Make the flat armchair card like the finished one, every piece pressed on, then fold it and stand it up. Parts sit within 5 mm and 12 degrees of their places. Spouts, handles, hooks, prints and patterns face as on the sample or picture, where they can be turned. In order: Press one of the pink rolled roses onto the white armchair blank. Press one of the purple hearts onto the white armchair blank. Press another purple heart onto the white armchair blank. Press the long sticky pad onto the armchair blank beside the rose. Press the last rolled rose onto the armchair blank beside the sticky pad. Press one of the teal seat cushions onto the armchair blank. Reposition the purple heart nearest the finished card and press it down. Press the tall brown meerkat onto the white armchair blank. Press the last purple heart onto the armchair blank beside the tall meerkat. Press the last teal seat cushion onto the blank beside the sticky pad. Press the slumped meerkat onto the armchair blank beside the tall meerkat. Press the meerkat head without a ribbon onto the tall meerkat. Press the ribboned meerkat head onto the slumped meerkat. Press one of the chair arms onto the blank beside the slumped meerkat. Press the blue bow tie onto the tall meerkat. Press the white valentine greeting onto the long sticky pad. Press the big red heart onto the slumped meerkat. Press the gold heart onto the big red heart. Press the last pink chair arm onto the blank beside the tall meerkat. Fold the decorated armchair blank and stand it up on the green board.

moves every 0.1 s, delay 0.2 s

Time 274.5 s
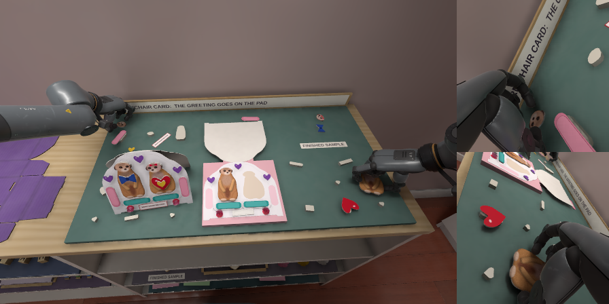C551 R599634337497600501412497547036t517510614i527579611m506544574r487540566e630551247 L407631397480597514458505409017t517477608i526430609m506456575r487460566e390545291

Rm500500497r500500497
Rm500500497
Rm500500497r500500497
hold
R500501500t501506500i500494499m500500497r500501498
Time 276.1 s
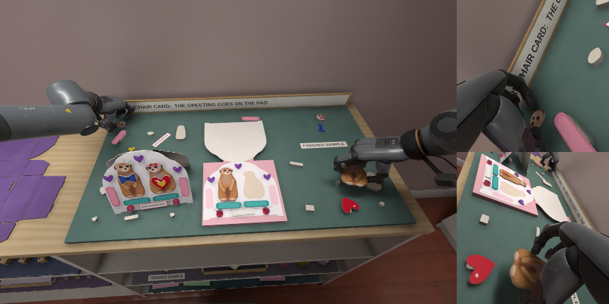C551 R579622336498600501412497547035t517511613i527580611m506545564r487542557e629541249 L407631397480597514458505409017t517477608i526430609m506456575r487460566e390545291

R436500497501490501500e495544527
R436500497501488500500e490542533
R436501497500488500500
R437502497500489501500
R442505497500489501500
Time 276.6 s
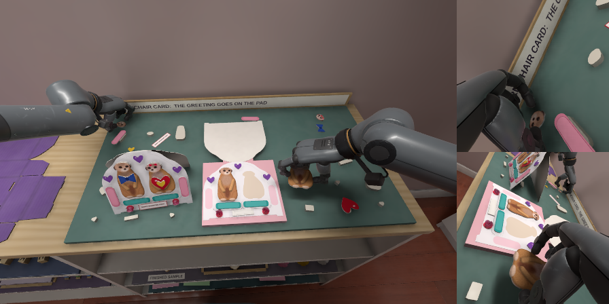C551 R543622334497600501406497533035t517511613i527579611m506545564r487542557e627563261 L407631397480597514458505409017t517477608i526430609m506456575r487460566e390545291

R459510497500492500500
R479513498501496500500
R493510499
hold
hold
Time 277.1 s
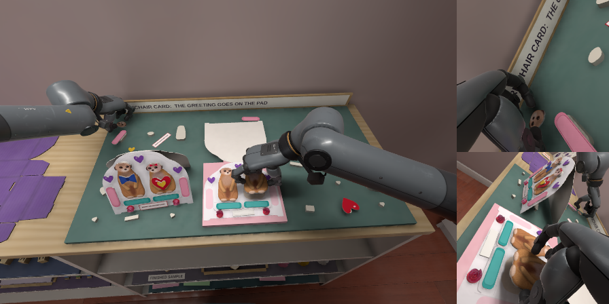C551 R518626332497600500401497517035t517511613i527579611m506545564r487542557e616580278 L407632397480597514458505409017t517477608i526430609m506456575r487460566e390545291

hold
R500503500500499500500 L498500503
R501507499 L497501506500499500500
R501509499500498500500 L499504505
R501509500 L500507501
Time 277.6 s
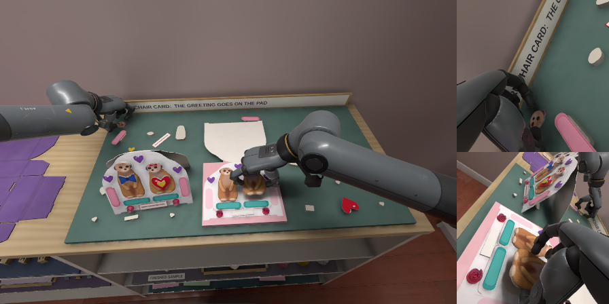C551 R518628332497600501401497516035t517511613i527579611m506545564r487542557e615581278 L407631397480597514458505409017t517477608i526430609m506456575r487460566e390545291

R501507500 L500507500
R500506499 L500505500
L500502500
hold
R500502500 L500502500
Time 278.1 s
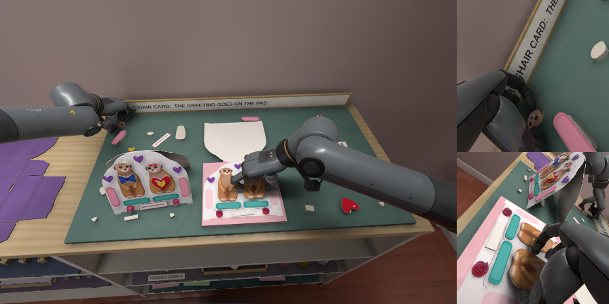C551 R518632332497600501401497515035t517511613i527579611m506545564r487542557e615582277 L407634398480597514459505409017t517477608i526431609m506456575r487460566e391547293

hold
Li500503500
R500499500t502507500i499492498m500500499r500501499 Lt500498500i500505500
R500497500i499493498 Lt500497500
Rt502506500 Lt500496500i500504501
Ri499494498 Li500504501
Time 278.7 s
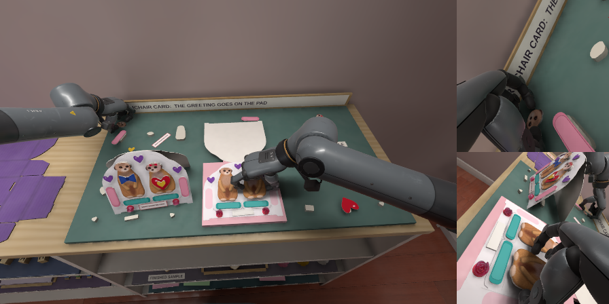C551 R518632332497600501401497515035t517511613i527580611m506545564r486543556e615582277 L407634398480597514459505409014t517476608i526434608m506456575r487460566e391547293

R501499500t501505500 Lt500497500i500504501
R502500499 Lt500497500i500505500
R502502499m500500501r500500501 Lt500500499i500502499
R501503500i499495499 Lt501497498i500503498m500500497r500500497
R500502500
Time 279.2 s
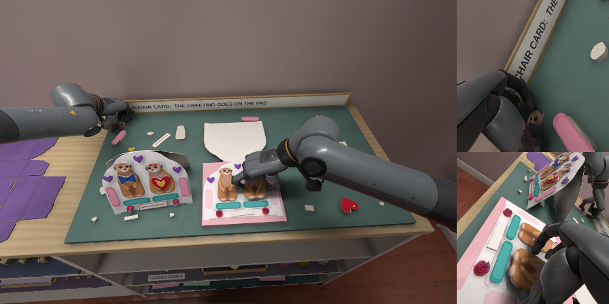C551 R518631332497600501401497515035t518510613i527579611m506545563r486543556e615582277 L407634399480597514459505409009t517473609i525438610m506456575r487460566e391547293

Lt501495498i500504498m500500497r500500497
Lm500500497r500500497
Rm500500501r500499501
Lm500500497r500500497
hold
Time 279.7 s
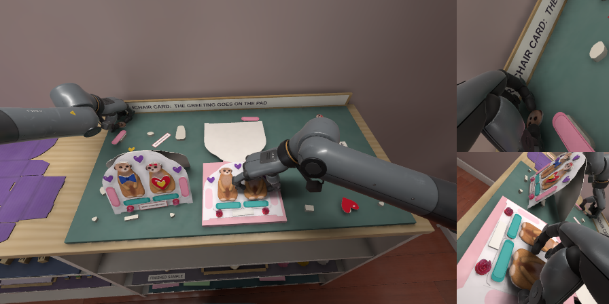C551 R519632332497600501401497515035t518510613i527580611m506545564r486543557e616582277 L407634398480597514459505409009t517473608i525437609m506456571r487460562e391547293

Lm500500497r500499497
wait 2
R500498500t500502500i500497499 Lm500499498r500499499
R500496500t500501500i500499500
Rt500499501i500501501
R500498501t500498503i500502503
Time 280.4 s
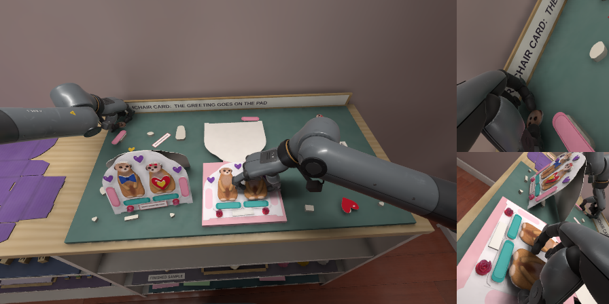C551 R519631331497600501401497514036t518510613i527580611m506545565r487542558e616582277 L407634398480597514459505409010t517473608i525437609m506456566r487458558e391547293

R500495501i500502503
R501492501i500503504m500499502r500499502
R507494503499500498500t500501500m500499505r500499505
R515498505499500496500t500501499m500500506r500499505
R519500506499500496500m500500506r500499506
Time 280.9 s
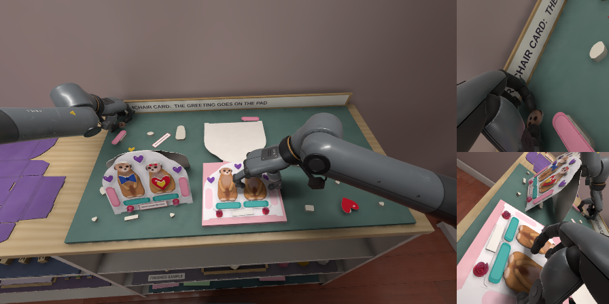C551 R519628332497600501401497515039t517508616i527583615m506544566r487541559e616580277 L407634398480597514459505409010t517473608i525437609m506455565r487458558e391547293

R518501506499500496500m500500505
R511503503r500500503
R503505501m500500502
R499506500r500500501
R499506500m500500501
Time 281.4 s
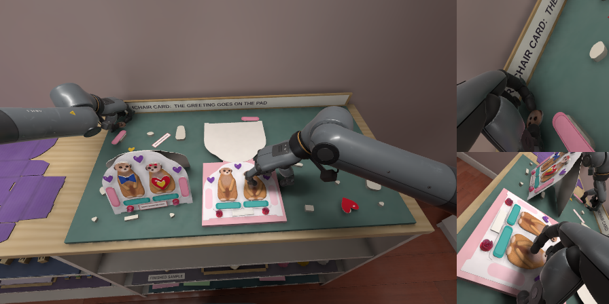C551 R527629334503600499401503514038t518509615i527584616m506544574r487540566e618577276 L407634398480597514459505409010t517473608i525437609m506455565r487458558e391547293

R500505500
hold
R501503500500500499500
hold
R501502500
R501501501i500500501
R501500501
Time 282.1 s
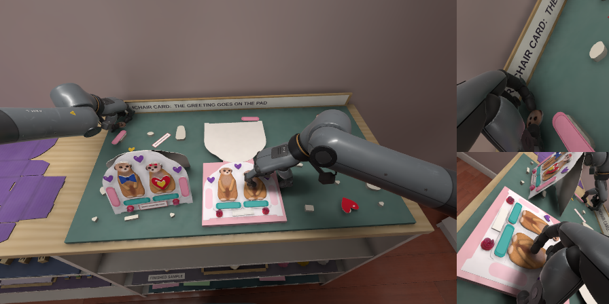C551 R527631334503600499401503514038t518509615i527583616m506544575r487540566e618578276 L407634398480597514459505409010t517473608i525437609m506455565r487458558e391547293

R500500501i500500501
R498501502
R497501502
R498501502
R498501502
hold
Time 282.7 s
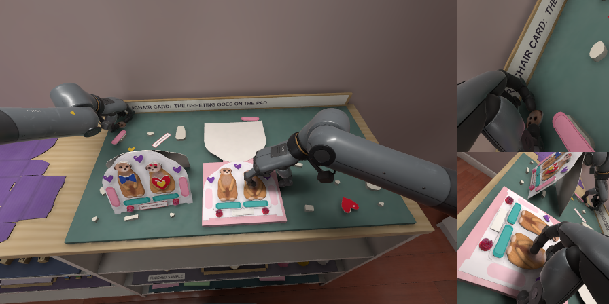C551 R526630335503600499401503514038t517509615i527583616m506544575r487540566e617578277 L407634398480597514459505409010t517473608i525437609m506455565r487458558e391547293

hold
Ri500502501
Ri500502500
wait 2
R500499500t500501499i500500499
R499496500
R492497497500497502500
R485499494500495504500
